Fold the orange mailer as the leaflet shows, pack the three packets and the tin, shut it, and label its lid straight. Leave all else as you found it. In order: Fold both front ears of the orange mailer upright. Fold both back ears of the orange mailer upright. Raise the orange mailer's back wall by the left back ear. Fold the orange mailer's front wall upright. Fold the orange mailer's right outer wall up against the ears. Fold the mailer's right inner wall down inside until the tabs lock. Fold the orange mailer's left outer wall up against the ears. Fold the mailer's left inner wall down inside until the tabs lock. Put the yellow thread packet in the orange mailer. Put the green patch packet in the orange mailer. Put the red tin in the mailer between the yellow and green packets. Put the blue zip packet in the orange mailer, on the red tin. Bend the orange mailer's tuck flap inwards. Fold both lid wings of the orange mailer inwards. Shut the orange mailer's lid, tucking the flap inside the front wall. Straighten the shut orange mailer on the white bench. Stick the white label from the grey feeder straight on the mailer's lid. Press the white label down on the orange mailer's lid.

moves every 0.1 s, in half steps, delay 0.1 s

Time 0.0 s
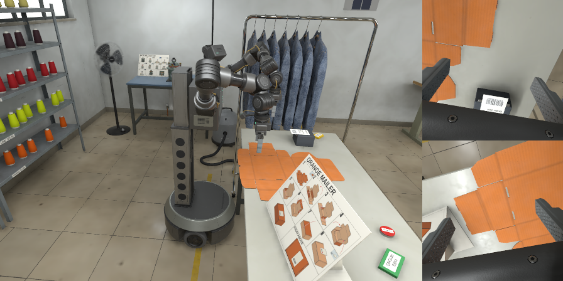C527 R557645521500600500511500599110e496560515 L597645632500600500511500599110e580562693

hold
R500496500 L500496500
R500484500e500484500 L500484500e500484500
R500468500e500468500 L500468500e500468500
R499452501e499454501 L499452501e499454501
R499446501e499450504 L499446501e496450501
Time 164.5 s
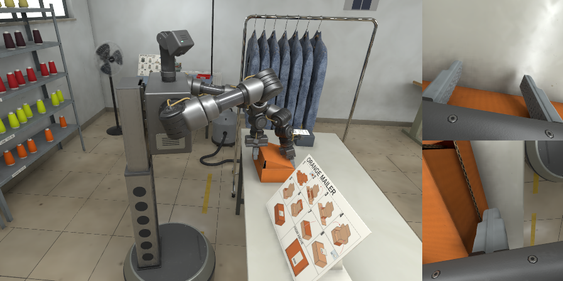C527 R560679547499600500400499497000e556569501 L614692556532595499501499400080e544604588

R490554498500500520500e510548504
R493556498500500517500e506546511
R497552500500500514500e503542514 L497500503
R501544501e506542503 L483464503
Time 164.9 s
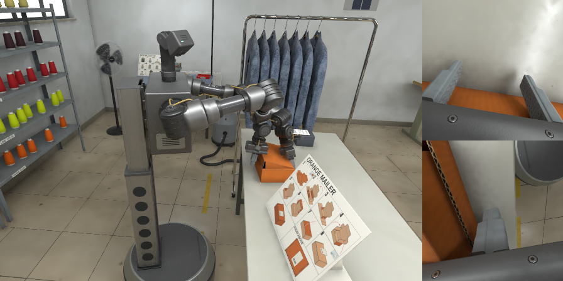C527 R557690547485599499401485497000e557578502 L614693556533594499501499400080e544605589

R500536500e507542496 L473426504
R499526499e506540494 L467408504
R496510499500500500500e507528487 L463416514500500500496
R493478498499500499500e509504477 L460434533500500503500
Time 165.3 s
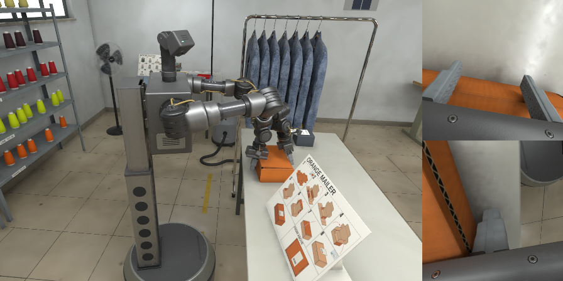C527 R557695547484599499401484497000e559585501 L609679557535594500501500400080e545593600

R493446493500500494500e506470472 L455454557500500506490
R493422482502500487500e502436465 L447470580
R495408469502502482500 L435482594500502508494
R495402463500502477500 L431486595500504511500
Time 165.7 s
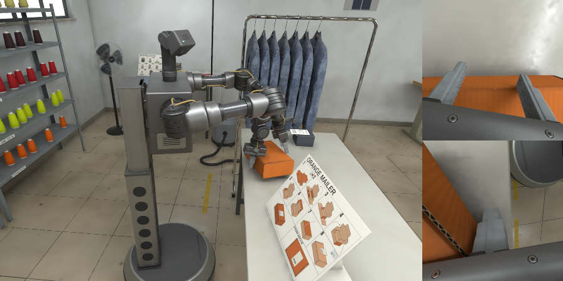C527 R554685545490599499401490496000e559575495 L601671570534594501503500400063e543586618

R498418469502502482500 L435484594500502511494
R500450483 L438486597498502510500
R499482493500500497500 L444484600500500508494e456480601
L445486601500500508500e454482593
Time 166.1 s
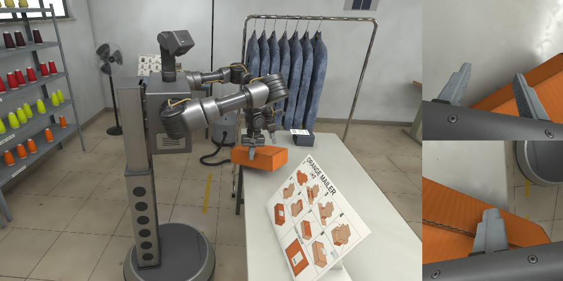C527 R554672539500600500400500497000e558566490 L589667588530596500502499400051e535583639

L455488586e458484574
L474494548
L491498514500498503500
hold
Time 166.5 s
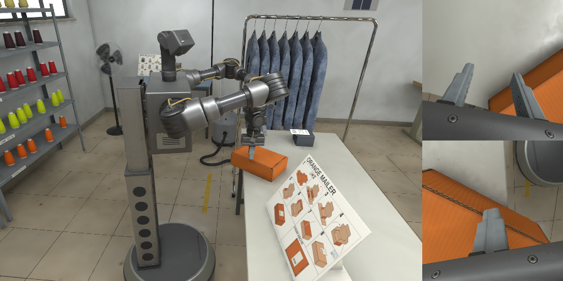C527 R553672540500600500400500496000e558565490 L581665602527596500503499400051e530581649

hold
hold
hold
hold
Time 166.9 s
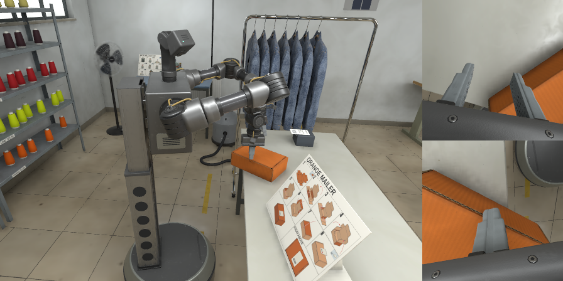C527 R554672540500600500400500496000e558565490 L581665602526597500503499400051e530581648

R499500501
hold
hold
hold
